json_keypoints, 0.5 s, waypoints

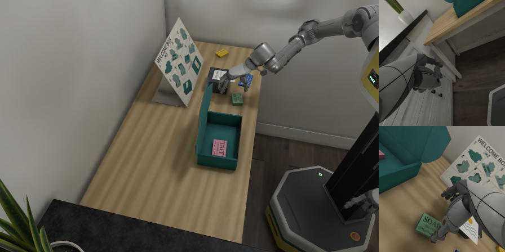R 487 -406 860, 0 0 -100, 98 -19 0, 103, tips 9 -9 133, 25 110 136, 7 111 135, -11 111 131. L 169 246 802, 9 1 -100, -100 0 -9, 0, tips 27 -85 102, 31 -119 131, 5 -44 69, -11 -40 63. Base. Camera 895 599 1806, -12 -65 -75, -98 18 0
{"right": {"points": [487.1, -405.8, 980.5, 427.0, -393.8, 860.3, 547.9, -417.3, 860.6], "thumb": [9.0, -8.7, 133.2], "index": [24.8, 110.5, 135.5], "middle": [6.9, 110.9, 135.3], "ring": [-11.3, 111.3, 131.4]}, "left": {"points": [158.7, 244.6, 921.2, 159.4, 246.1, 800.8, 179.3, 246.1, 802.5], "thumb": [27.2, -85.4, 101.8], "index": [31.1, -118.7, 131.4], "middle": [5.3, -44.1, 69.4], "ring": [-10.8, -40.4, 63.1]}, "base": [0.0, 0.0, 0.000]}

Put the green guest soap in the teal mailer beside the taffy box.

{"right": {"points": [487.0, -403.8, 918.6, 426.3, -393.1, 798.6, 547.6, -413.7, 798.5], "thumb": [9.3, -8.8, 133.2], "index": [24.7, 110.3, 135.6], "middle": [6.9, 111.0, 135.3], "ring": [-11.3, 112.1, 131.3]}, "left": {"points": [158.9, 244.9, 921.1, 159.5, 246.2, 800.6, 179.4, 246.2, 802.4], "thumb": [27.7, -86.2, 101.3], "index": [31.4, -117.9, 131.4], "middle": [5.5, -43.6, 69.8], "ring": [-11.0, -40.3, 63.0]}, "base": [-0.1, 0.0, 0.000]}
